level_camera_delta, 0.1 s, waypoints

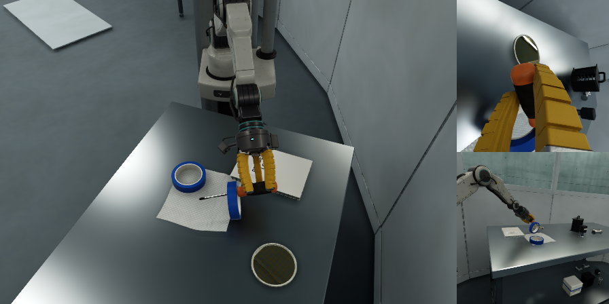R 70 692 512, 12 53 -84, -14 -83 -54, 38. Camera 1560, -1 73 68, 100 1 0

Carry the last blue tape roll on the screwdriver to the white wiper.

R464492485501515485491
